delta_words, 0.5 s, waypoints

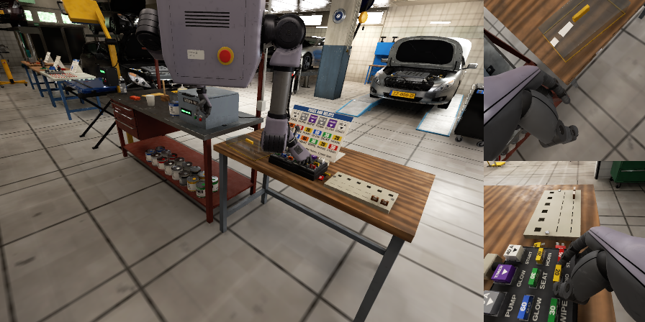R 365 549 1099, 36 81 47, 58 20 -79, 13, tips 14 28 124, 22 66 126, 5 45 62, -12 43 56, -28 41 51. L -248 414 1435, -41 82 -41, -72 -56 -41, 24, tips 15 -20 124, 23 -73 125, 5 -44 74, -11 -40 66, -27 -38 59. Base. Camera 631, 2 46 89, 100 -4 0

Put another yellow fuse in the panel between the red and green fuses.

R down 4 away 1 tipaway 0 close 13t503512497i499489497m500500500r500500500l500499500 L right 0 open 1t500500500i500500500m500500501r500500500l500500499
